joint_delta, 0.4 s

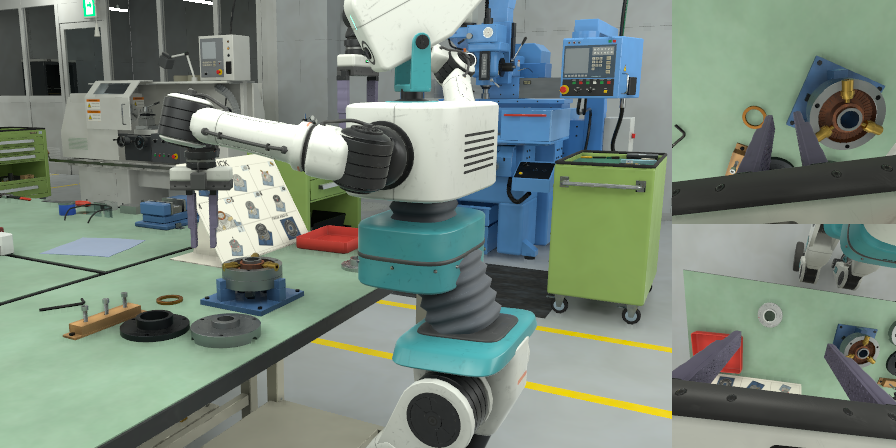R joints 144 55 -101 107 -49 112 -122, 325 -260 1172, 0 0 -100, 0 100 0, 128. L joints 102 18 -102 76 -77 86 -3, 528 85 928, 0 1 -100, -86 -51 -1, 30. Torso joints 323. Base. Camera -457 1191 1256, 49 -85 -20, -86 -50 0

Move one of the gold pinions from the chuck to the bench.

R500500500500500499500500 L513427502585515474653500 B500500500
